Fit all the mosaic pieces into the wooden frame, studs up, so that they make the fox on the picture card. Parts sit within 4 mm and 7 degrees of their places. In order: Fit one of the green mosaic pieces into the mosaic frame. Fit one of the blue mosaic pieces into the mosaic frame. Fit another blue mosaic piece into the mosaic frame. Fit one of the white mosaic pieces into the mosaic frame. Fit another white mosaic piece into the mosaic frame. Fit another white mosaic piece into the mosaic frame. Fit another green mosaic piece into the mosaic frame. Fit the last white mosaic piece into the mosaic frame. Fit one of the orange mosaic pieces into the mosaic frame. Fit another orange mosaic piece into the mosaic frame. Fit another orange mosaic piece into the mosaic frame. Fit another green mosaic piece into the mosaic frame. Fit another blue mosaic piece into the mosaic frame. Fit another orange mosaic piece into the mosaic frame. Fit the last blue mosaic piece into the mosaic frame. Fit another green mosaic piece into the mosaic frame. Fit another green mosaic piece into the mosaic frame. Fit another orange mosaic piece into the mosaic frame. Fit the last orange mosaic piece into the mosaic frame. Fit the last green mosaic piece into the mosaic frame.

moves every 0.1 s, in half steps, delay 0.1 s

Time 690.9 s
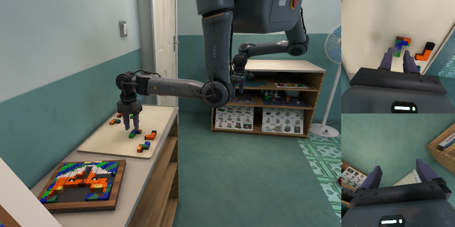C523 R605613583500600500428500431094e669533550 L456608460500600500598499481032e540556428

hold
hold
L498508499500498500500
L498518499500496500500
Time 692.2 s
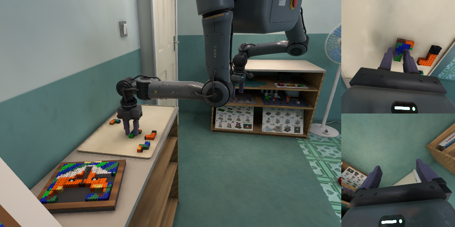C523 R605613583500600500428500431094e669533550 L455614459500600500598500482032e540556429

hold
hold
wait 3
L500480500
L499460497
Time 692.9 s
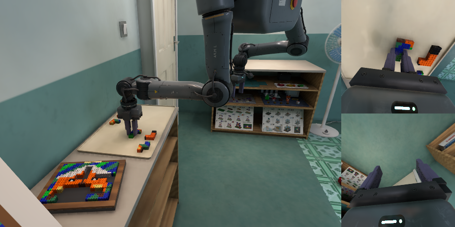C523 R605613583500600500428500431094e669533550 L455614460500600500598500482020e540556429

L496458483500498500500
L491462466
L481470432500496500500
L474478401498492499500e497502512
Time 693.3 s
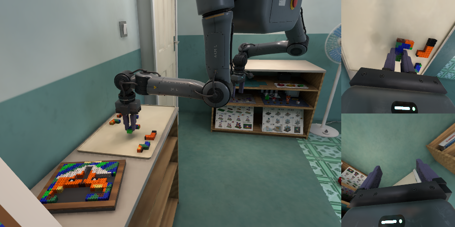C523 R605613583500600500428500431094e669533550 L454606456500600501599500483020e540556428

L469486384498492499500
L468492378500492500500
L469496377499492502500
L469498377497492501500
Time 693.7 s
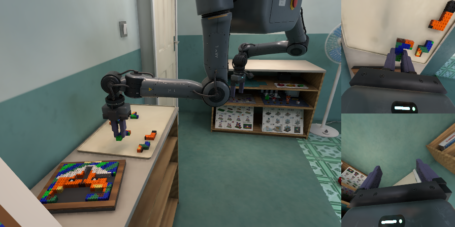C523 R605613583500600500428500431094e670533550 L448602431500600501599500489020e538556432

L467500376497492501500
L465500374497492501500
L467504376500492500500
L466506377500492500500
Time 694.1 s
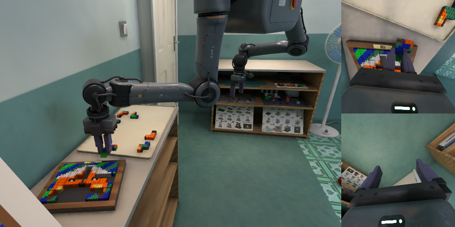C523 R605613583500600500428500431094e670533550 L441602404500600500600500495020e527556430

L467508380497492501500
L469510384497492501500
L474508406499492502500
L481506432
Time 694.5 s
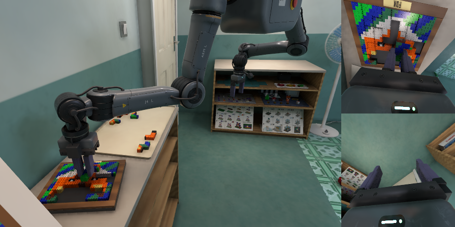C523 R605613583500600500428500431094e670533550 L434604377500600501600500502020e512554422

L488506462497498501500
L495502485
hold
L501500498
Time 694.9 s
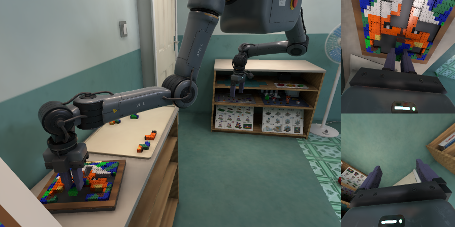C523 R605613583500600500428500431094e670533550 L431605367500600500600500504020e507551417

hold
hold
L497508501
L496516500
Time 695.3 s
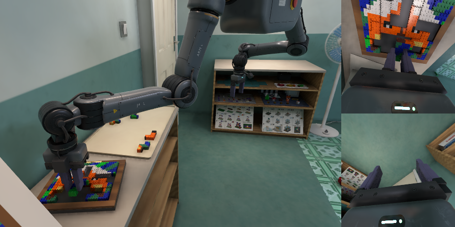C523 R605613583500600500428500431094e669533550 L431605367500600500600500504020e507551417

L497516501500498500500
L499514502
L500514500
L500514500
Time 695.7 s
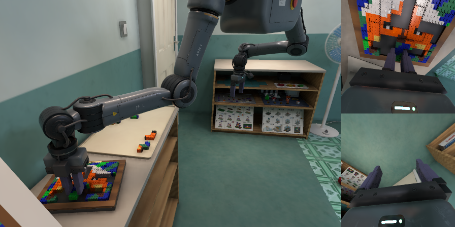C523 R605613583500600500428500431094e669533550 L431609367500600500600500505020e506551417

L500512500
L502510501
L502506501
L500504500
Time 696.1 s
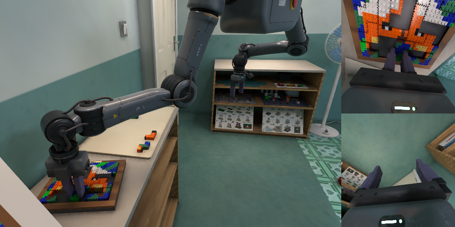C523 R605613583500600500428500431094e669533550 L431612367500600500600500505020e506551417

L500502500
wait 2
L500500500500500500510
L500500500500500500505
hold
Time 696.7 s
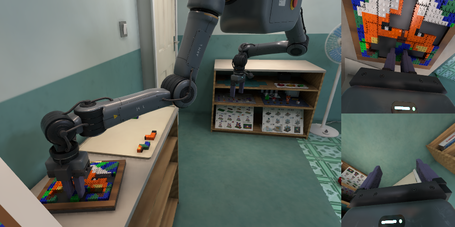C523 R605613583500600500428500431094e669533550 L431612367500600500600500505020e506551417

hold
hold
hold
hold
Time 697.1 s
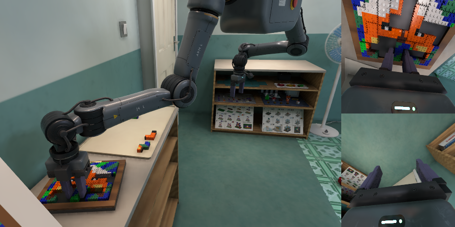C523 R605613583500600500428500431094e669533550 L431612367500600500600500505024e506551417

hold
L500482500
L501464503500500500528
L499462516500502500500
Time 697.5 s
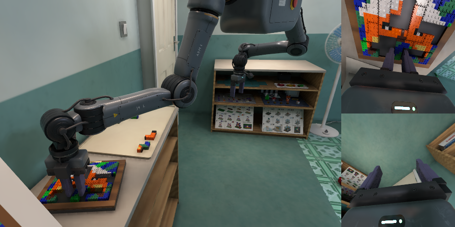C523 R605613583500600500428500431094e669533550 L431609367500600500600500505025e506551417

L499468535500504500500
L498476567501506498500
L499486596501508498500
L498494612500508500500
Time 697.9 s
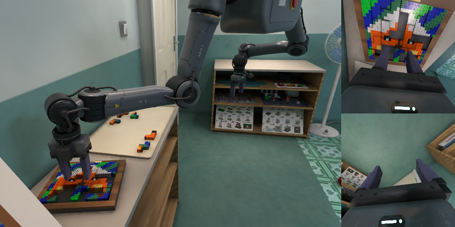C523 R605613582500600500428500431094e669533550 L430602378500600500600500501052e509553420

L498500617500510500500
L498502617500510500500
L497500618500510500500
L497500618503510499500
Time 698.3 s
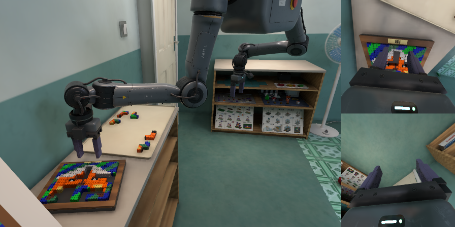C523 R605613583500600500428500431094e669533550 L430602405500600499600500494053e517555426

L497500618503510499500
L497500618500510500500
L498500617500510500500
L497500618502510501500
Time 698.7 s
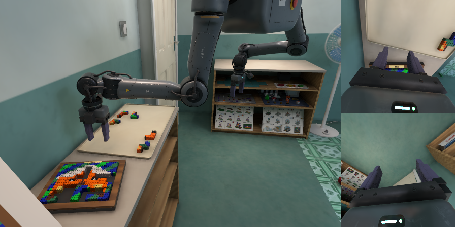C523 R605613583500600500428500431094e669533550 L430602431500600499599500486053e519556430

L497500618503510499500
L497500618501510498500
L497500618500510500500
L497500618502510501500
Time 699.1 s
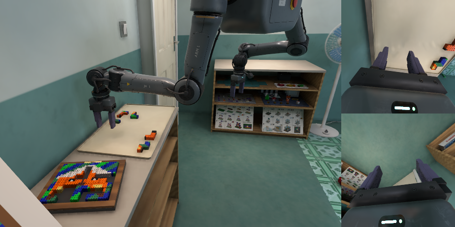C523 R605613583500600500428500431094e669533550 L429602458500600499598499478053e516555434

L497500618502510501500
L497504614502510501500
L497508602500510500500
L498514579501508498500
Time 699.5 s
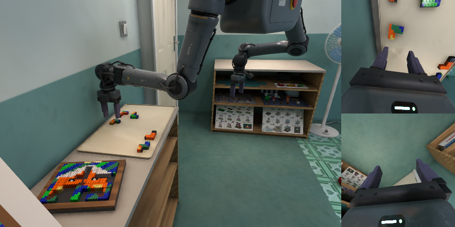C523 R605613583500600500428500431094e669533550 L429603484500600500596500471053e509553442

L498518553
L500520526502502501500
L502518508
L502514501
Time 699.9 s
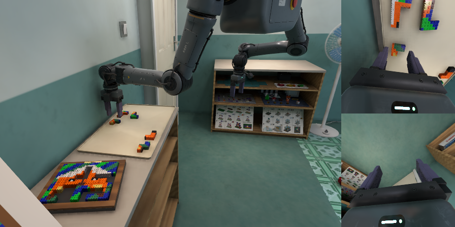C523 R605613583500600500428500431094e669533550 L428607494500600500595500468053e506551448

L500508500
hold
hold
hold
L499510497500498500500
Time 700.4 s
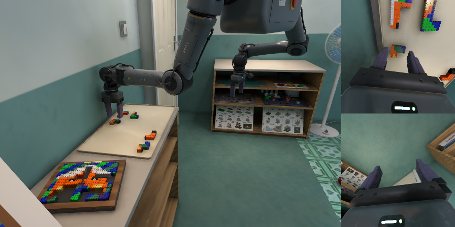C523 R605613583500600500428500431094e669533550 L428608494500600500595500468053e506551449

L498520496500496500500
L499522497500496500500
L500522500
L500516500500498500500
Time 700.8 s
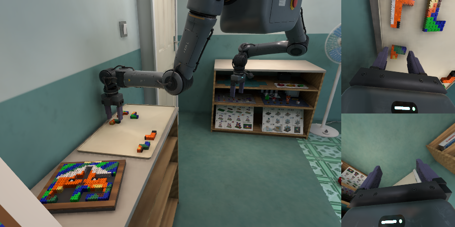C523 R605613583500600500428500431094e669533550 L428612493500600500595500470053e506551449

L500508500
hold
hold
L500500500500500500477
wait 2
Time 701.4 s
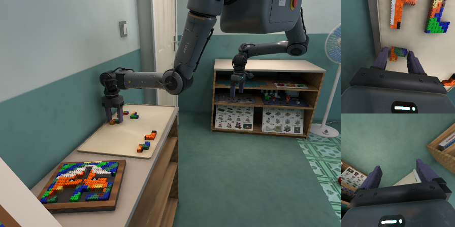C523 R605613583500600500428500431094e669533550 L428614493500600500596500471053e506551450

hold
hold
hold
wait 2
L500480500
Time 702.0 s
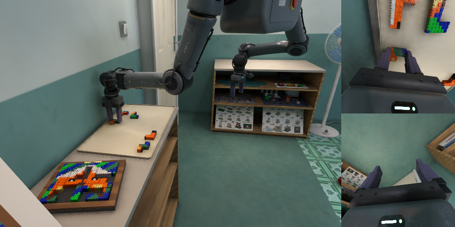C523 R605613583500600500428500431094e669533550 L428614493500600500596500471041e506551450

L499462497
L499458483500504500500
L499464464500510500500
L499472431500520500500
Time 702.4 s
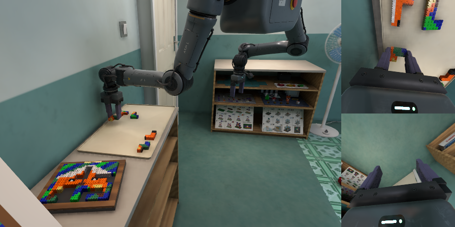C523 R605613583500600500428500431094e669533550 L428608492500600500595500470041e507552448

L497480399500530500500
L497486380498534499500
L498492376498536499500e532510475
L496498377500536500500
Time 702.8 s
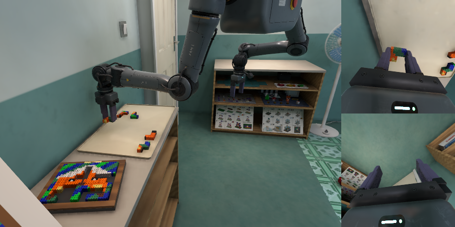C523 R605613583500600500428500431094e669533550 L428603471500600500587500451041e512554439

L498500376500534500500
L498500376498534499500
L496500375498536499500
L495500376500536500500
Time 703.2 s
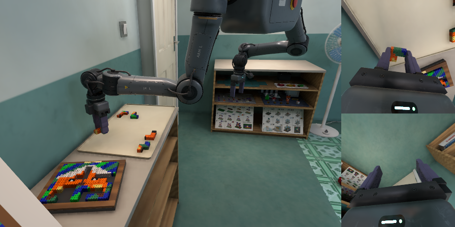C523 R605613583500600500428500431094e669534550 L427602443500600501570500429041e517555436

L498500376500536500500
L498500376497536501500
L496500375497536501500
L496502375500536500500
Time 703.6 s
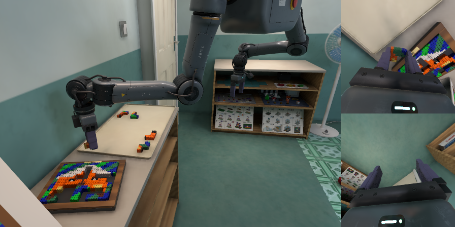C523 R605613583500600500428500431094e670534550 L426602415500600500547500412041e514555433

L495504376500534500500
L495508379497534501500
L497510385497534501500
L500508406500528500500
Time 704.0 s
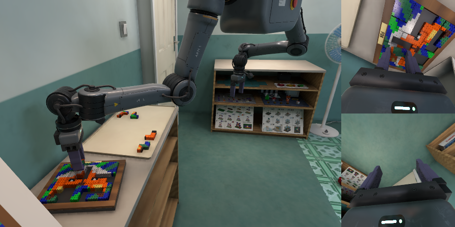C523 R605613583500600500428500431094e670534550 L425604388500600500521500402041e506552424

L499506433500522500500
L499504464
L501502484499504502500
L500502496
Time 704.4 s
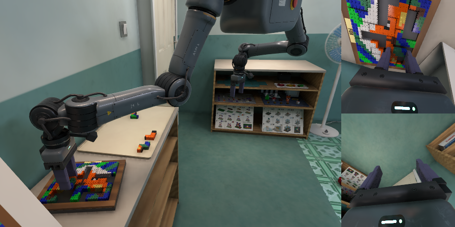C523 R605613582500600500428500431094e670534550 L425605372500600500505500400041e501549416

hold
hold
L498506499
L498514499
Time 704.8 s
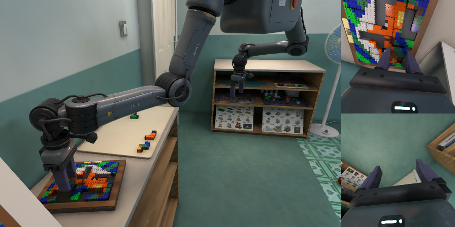C523 R605613583500600500428500431094e669534550 L425605371500600500504500400041e502549415

L498516499
L498514499500502500500
L500512500
L500510500
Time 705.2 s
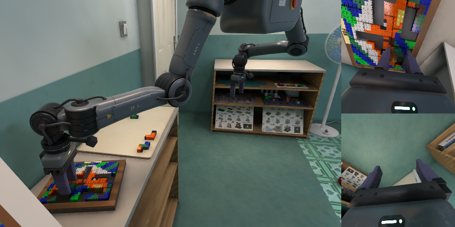C523 R605613583500600500428500431094e669534550 L424608371500600500504500400041e502549414

L499508502
L501506503
hold
hold
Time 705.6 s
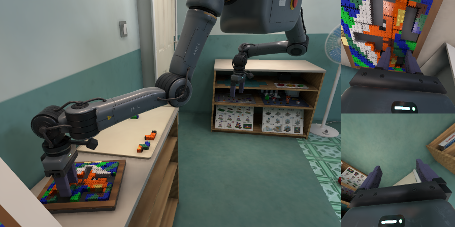C523 R605613583500600500428500431094e669534550 L424610371500600500503500400041e502549413

hold
L500500500500500500510
L500500500500500500505
hold
hold
